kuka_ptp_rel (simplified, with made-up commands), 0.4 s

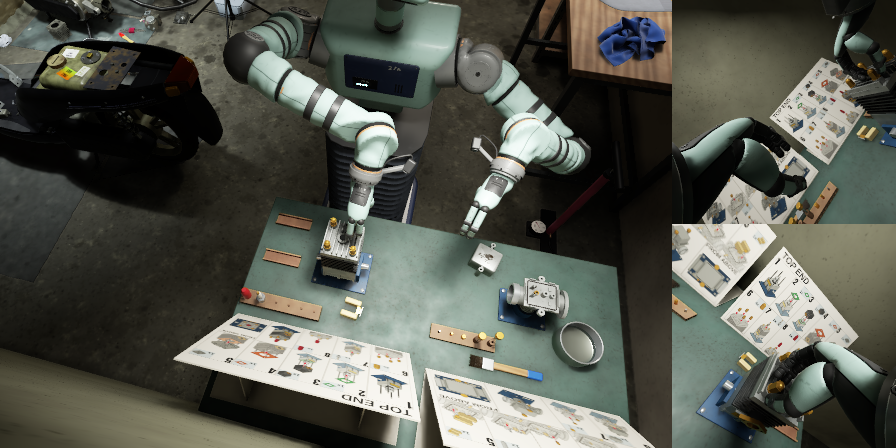R joints 129 33 -95 92 109 -91 123, 539 39 205, 0 -1 -100, 99 -14 0, 21, tips 13 22 104, 20 56 105, 5 57 105. L joints 39 64 6 132 84 -93 60, 508 259 242, 41 -13 -90, -86 26 -43, 37, tips 12 -14 105, 17 -64 105, 4 -64 106. Torso joints 185. Base. Camera 933 93 969, -45 -12 -89, -24 97 -1

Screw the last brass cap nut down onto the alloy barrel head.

R: PTP_REL {A1 -16.54, A2 9.51, A3 17.01, A4 2.40, A5 -4.57, A6 19.43, A7 -61.79}
R: GRIP(18.8)
R: SET_thumb({thumb_x -0.1, thumb_y 3.2, thumb_z -0.5})
R: SET_index({index_x -0.5, index_y -1.0, index_z 0.0})
R: SET_middle({middle_x 0.0, middle_y -2.3, middle_z -0.9})
L: PTP_REL {A1 -0.14, A2 0.01, A3 0.17, A4 0.03, A5 0.05, A6 0.05, A7 -0.07}
L: GRIP(37.1)
